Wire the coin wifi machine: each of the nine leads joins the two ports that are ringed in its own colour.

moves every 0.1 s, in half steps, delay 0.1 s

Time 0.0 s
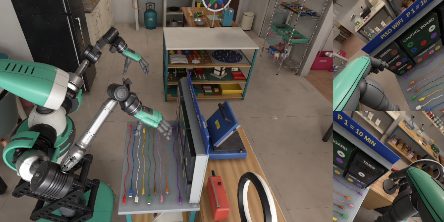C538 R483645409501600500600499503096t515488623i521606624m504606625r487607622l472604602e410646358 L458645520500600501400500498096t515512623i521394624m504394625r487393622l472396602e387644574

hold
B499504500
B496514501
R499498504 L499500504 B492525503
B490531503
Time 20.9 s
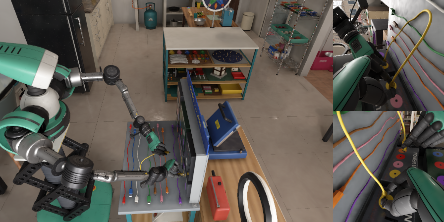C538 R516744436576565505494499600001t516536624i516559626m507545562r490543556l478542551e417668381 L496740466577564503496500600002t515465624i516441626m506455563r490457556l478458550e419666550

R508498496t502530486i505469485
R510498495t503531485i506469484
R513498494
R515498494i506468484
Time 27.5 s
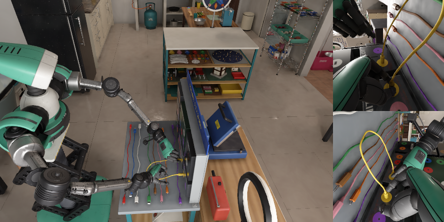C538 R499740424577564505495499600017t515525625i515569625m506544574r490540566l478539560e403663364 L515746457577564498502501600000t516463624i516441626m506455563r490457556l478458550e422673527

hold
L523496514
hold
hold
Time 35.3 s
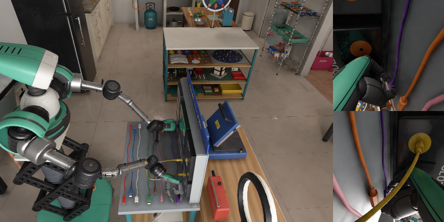C538 R511758408515564425598499519013t514529625i515568626m506544574r490540566l478539560e418689395 L506759537501565576400500501002t515466624i516442626m506456572r490460564l479460558e417685540

R497500501t501506500i501493500 Lt502486496i503515495m500500497r500500497
Rt501506499i501493499 Li502514495m500500497r500500497l500500498
R498504499t501506499i501492499 Lm500500497r500500497l500500498
Rt500506500i501493500
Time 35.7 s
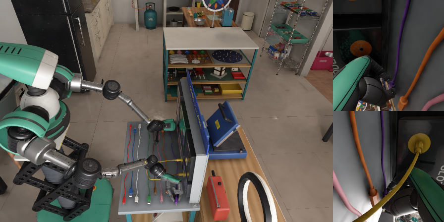C538 R511758408515564425598499519004t515535625i515562626m506544574r490540566l478539560e418689395 L506759537501565576400500501002t515465624i516442626m506456569r490460561l479460555e417685540

Rt501504499i501495499l501500499 Lt501487496m500500497r500499497l500499498
Rt501508497i501491497m500500498r500500498l501500498
R501506498t502513495i503486494m500500497r500500497l501500497 Lm500500497r500499497l500499498
hold
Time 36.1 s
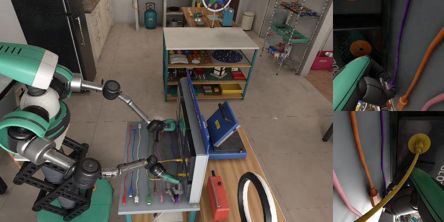C538 R511758408515564425598499519002t515536624i515561626m506544573r490540564l479539558e418689395 L506759537501565576400500501002t515465624i516442626m506456566r490459558l478459553e417685540

Rt501513496i502485495m500500497r500500497l501500497 Lt502487496m501500497r500499498l500499498
Rm500500497r500500497
Rm500500497l501501498
Rt502513496m500500497r500500497l500500498 Lm500499499r499499500
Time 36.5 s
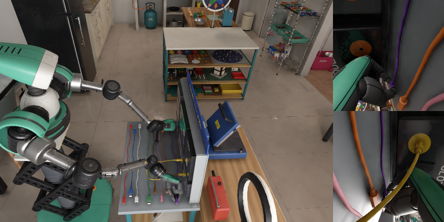C538 R511758408515564425598499519001t514536624i515560626m506544569r490540561l479539555e418689395 L506759537501565576400500501002t515465624i516442626m507456563r490458556l478458551e417685540

R498502499t502515495i503483494m500500497l500500498 L498500499t502485495i503517494
R498486499500496500500t503518494i504481493m500500497r500501497l500500498 L499482497500502500500t503482493i504519492e505480512
R498470499500492500500t503518493i504480492m500500497l500501498 L496458494500506500500t503481493i504520492
R497466497498484499500t502516494i502484494m500500497r500501498e493474462 L487436487500514500500t502483494i502518493
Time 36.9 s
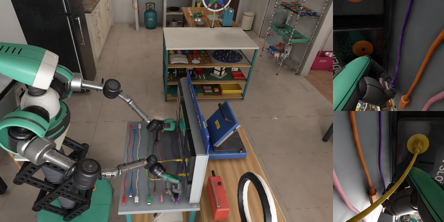C538 R511755408517564425598499521001t514536624i518559626m506545565r490541558l479540552e417687392 L506755537502564576400500503001t515465624i520443626m507455563r490458556l478458551e418682543

R494474500500474500500t502511497i499490497m500500497r500501499l500501499e488474452 L473426474500524500500t502489497i498512496
R492480499500466500500t503509497i499492497m500501498r500501499l500501499e482476446 L461426464500532500500t503487496i498514495
R492484499500464500500t504510497i501491497 L452434453500536500500t504485495i501516494
R492486499499464502500t503513496i502488496r499501499l500501499 L450444446500536500500t504483494i503518493
